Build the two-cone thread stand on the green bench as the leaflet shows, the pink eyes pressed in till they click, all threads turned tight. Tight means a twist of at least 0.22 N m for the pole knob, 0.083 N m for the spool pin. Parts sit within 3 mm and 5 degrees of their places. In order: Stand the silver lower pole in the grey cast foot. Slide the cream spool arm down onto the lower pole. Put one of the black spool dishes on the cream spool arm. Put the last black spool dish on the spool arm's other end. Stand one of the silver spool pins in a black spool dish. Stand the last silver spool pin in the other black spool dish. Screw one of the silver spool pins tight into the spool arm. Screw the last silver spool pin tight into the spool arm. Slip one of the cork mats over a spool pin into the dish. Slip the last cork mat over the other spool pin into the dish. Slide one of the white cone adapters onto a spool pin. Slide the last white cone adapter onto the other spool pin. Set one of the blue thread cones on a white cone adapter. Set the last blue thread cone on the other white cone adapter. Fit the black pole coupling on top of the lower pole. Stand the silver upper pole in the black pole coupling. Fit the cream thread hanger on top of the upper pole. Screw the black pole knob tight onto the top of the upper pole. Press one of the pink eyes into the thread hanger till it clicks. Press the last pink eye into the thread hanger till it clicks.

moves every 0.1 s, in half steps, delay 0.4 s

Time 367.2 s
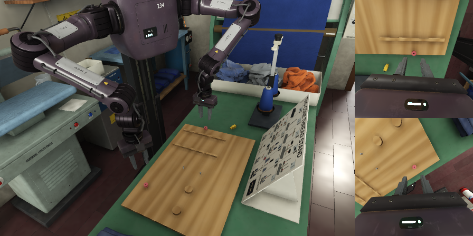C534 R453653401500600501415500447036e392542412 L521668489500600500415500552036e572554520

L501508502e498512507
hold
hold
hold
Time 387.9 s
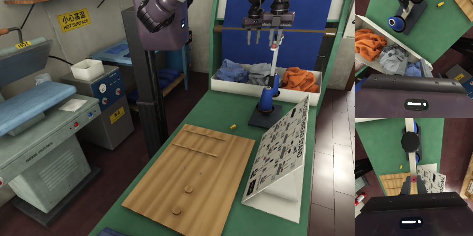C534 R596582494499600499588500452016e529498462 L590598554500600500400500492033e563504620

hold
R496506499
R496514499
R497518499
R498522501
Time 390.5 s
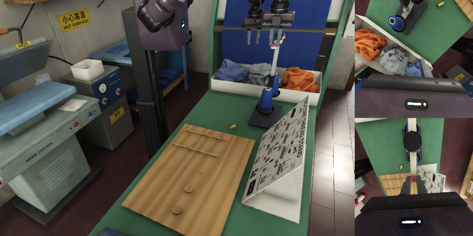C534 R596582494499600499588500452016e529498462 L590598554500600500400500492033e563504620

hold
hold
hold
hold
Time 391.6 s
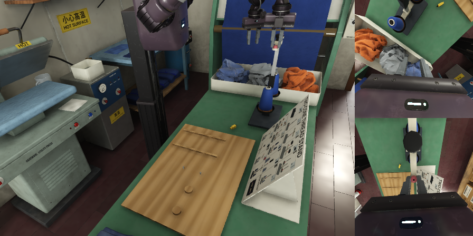C534 R597583494499600499591500459016e530498462 L590598554500600500400500492033e563504620

hold
hold
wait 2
R495496498500500500500
R495486498
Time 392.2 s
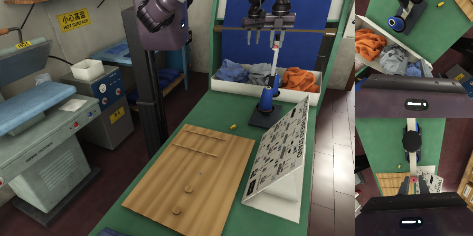C534 R597584494500600499591500459024e530498462 L590598554500600500400500492033e563504620

R494474500
R477456506
R457444511e468462501
R433446516e454454491
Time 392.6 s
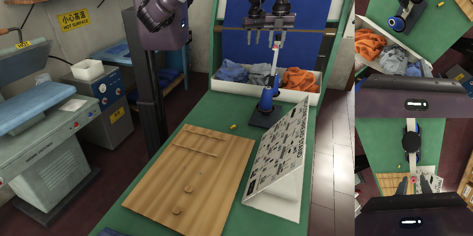C534 R597584494500600499591500459033e529498462 L590598554500600500400500492033e563504620

R418456520e454464480
R423466517e461474480
R441474513e466474493
R462484507e477480502
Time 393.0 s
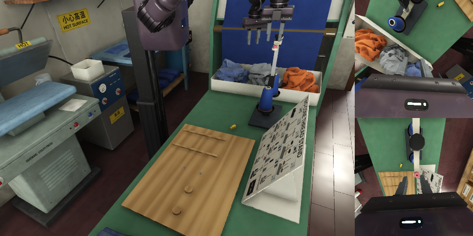C534 R593575495500600499591500459033e525493462 L591598554500600500400500492033e563504620

R481492505
R491498503
hold
hold
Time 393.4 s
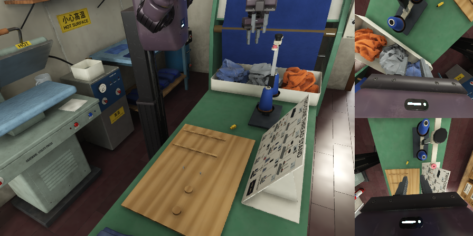C534 R578567499500600499591499459033e514485458 L590597554500600500400500492033e563504620

L496498499
hold
hold
R497498499
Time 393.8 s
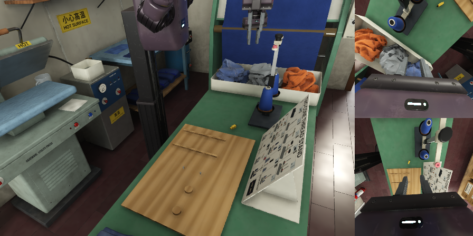C534 R576566500500600499591500459033e513484457 L590598554500600500400500492033e563504620

hold
hold
hold
hold
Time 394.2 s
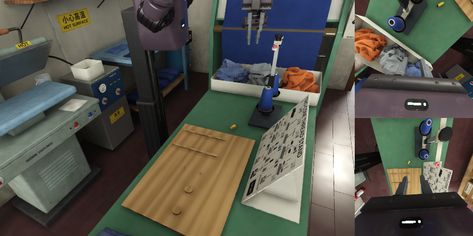C534 R575566500500600499591500459033e513484457 L590598554500600500400500492033e563504620

hold
hold
hold
hold
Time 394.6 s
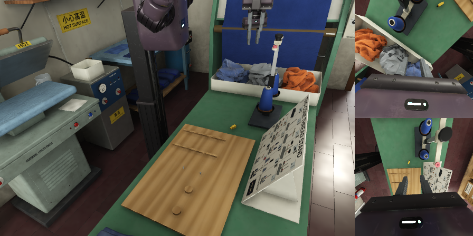C534 R576566499500600499591500459033e513484457 L590598554500600500400500492033e563504620

hold
hold
hold
hold
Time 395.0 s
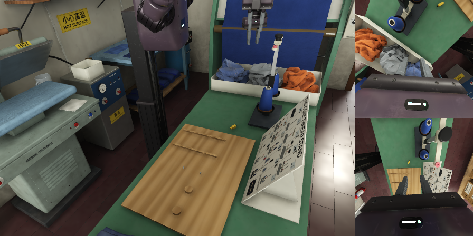C534 R576566499500600499591500459033e513484457 L590598554500600500400500492033e563504620

done
